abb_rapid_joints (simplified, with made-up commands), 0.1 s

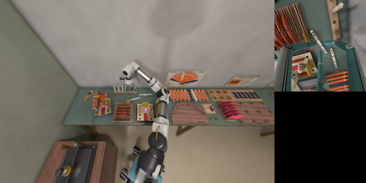R joints 79 77 -46 81 -101 113 -76, 505 -552 169, 2 -4 -100, -25 -97 3, 29, tips 0 -21 199, 18 10 199, -18 10 199. Torso joints 249. Base. Head -59 53. Camera 129 -76 964, 30 -51 -80, -86 -51 0
MoveAbsJ [78.7,77.1,-45.5,81.3,-101.5,113.4,-76.0], v10, fine, tool0;
g_MoveTo 28.7;
Set_thumb [0.0,-20.6,199.3];
Set_index [18.1,10.0,199.0];
Set_middle [-18.4,10.1,199.4];
Set_torso [248.8];
Set_base [0.0,0.0,0.0];
Set_head [-59.3,53.0];

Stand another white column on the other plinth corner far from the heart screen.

MoveAbsJ [85.9,67.4,-48.6,67.1,-110.6,113.6,-82.9], v600, fine, tool0;
Set_thumb [0.0,-20.9,199.1];
Set_index [17.5,10.1,198.8];
Set_middle [-18.0,10.6,199.5];
Set_base [0.0,0.1,0.0];
Set_head [-59.2,53.0];
